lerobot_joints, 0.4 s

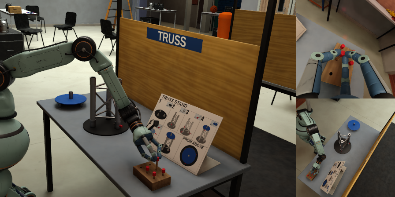R joints 39 58 87 -97 47 -121, 345 -571 818, -18 -85 -49, -98 21 -1, 6, tips 0 -22 146, 5 2 147, -5 2 147. Torso joints 258. Base. Camera -548 -1309 1484, 70 63 -33, 68 -73 6
{"j1.pos": 39.1, "j2.pos": 57.8, "j3.pos": 87.2, "j4.pos": -96.5, "j5.pos": 46.8, "j6.pos": -121.0, "grip.pos": 4, "thumb_x.pos": 0.0, "thumb_y.pos": -21.8, "thumb_z.pos": 145.9, "index_x.pos": 5.5, "index_y.pos": 2.3, "index_z.pos": 147.0, "middle_x.pos": -5.2, "middle_y.pos": 1.6, "middle_z.pos": 146.6, "t1.pos": 257.8, "forward.pos": 0.0, "left.pos": 0.0, "turn_left.pos": 0.0}

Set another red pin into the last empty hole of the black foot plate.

{"j1.pos": 39.4, "j2.pos": 54.4, "j3.pos": 89.0, "j4.pos": -95.1, "j5.pos": 46.6, "j6.pos": -123.4, "grip.pos": 9, "thumb_x.pos": 0.0, "thumb_y.pos": -8.1, "thumb_z.pos": 139.8, "index_x.pos": -14.8, "index_y.pos": -8.2, "index_z.pos": 132.4, "middle_x.pos": 15.1, "middle_y.pos": -8.6, "middle_z.pos": 132.2, "t1.pos": 257.8, "forward.pos": 0.0, "left.pos": 0.0, "turn_left.pos": 0.0}
